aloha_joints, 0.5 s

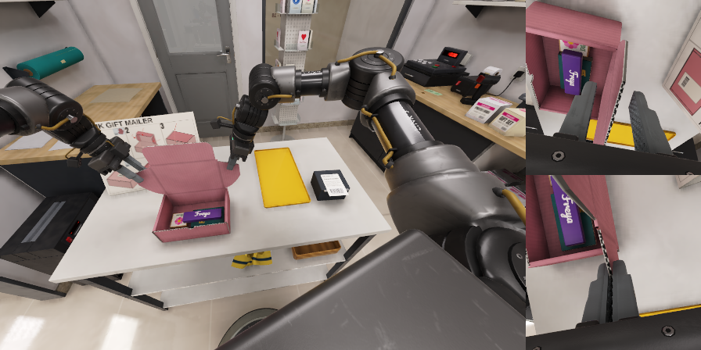R joints 105 31 -104 98 -58 14 -92, 579 -128 197, 12 39 -91, 96 -28 1, 2. L joints 106 11 -126 51 -58 55 -147, 664 153 198, -12 -39 -91, 95 -30 0, 34. Torso joints 755. Base. Head -26 46. Camera 123 -35 612, 63 -30 -72, -43 -90 0
[1.856, 0.199, -2.203, 0.891, -1.017, 0.954, -2.574, 0.31, 1.834, 0.538, -1.814, 1.708, -1.005, 0.237, -1.604, 0.02, 0.755, 0.000, 0.000, 0.000, -0.449, 0.798]

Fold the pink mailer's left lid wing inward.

[1.856, 0.200, -2.203, 0.892, -1.018, 0.953, -2.574, 0.22, 1.834, 0.537, -1.815, 1.707, -1.006, 0.238, -1.605, 0.04, 0.755, 0.000, 0.000, 0.000, -0.448, 0.798]
